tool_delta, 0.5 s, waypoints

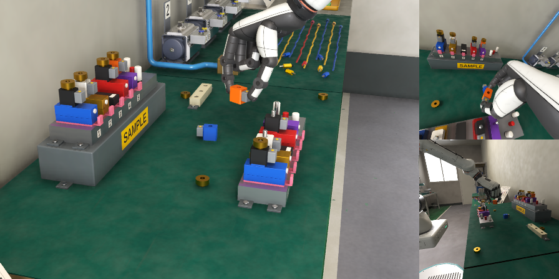R 73 375 1084, -20 96 -21, -72 0 70, 23, tips 21 36 176, 21 97 178, 9 64 89, -14 61 80, -31 60 72. Base. Camera 517, 1 41 91, 100 -2 0

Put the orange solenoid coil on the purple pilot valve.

R448450465517500447485t502521495i504480495m500500500r500500500l501500500 B500500500
